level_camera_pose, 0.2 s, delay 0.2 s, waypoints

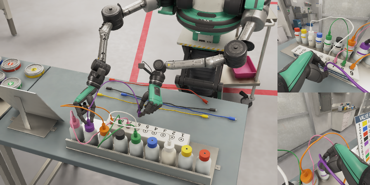R -231 912 929, 23 76 -61, -94 -1 -35, 2, tips 15 36 124, 16 60 125, 6 45 62, -10 44 56, -22 42 51. L -24 986 1043, -60 77 -23, -35 1 94, 3, tips 15 -34 124, 16 -58 126, 6 -44 65, -10 -43 57, -22 -42 52. Base. Camera 1072, -2 64 77, 100 3 0
R442728482523576439406499465002t500500500i500500500m500500500r500500500l500500500 L494746511440577477465501594003t500500500i500500500m500500500r500500500l500500500 B500500500

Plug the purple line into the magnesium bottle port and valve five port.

R441727485522576439406499465006t500497500i500503500 L494746511441578478466501594001t501492498i501507498r499500500
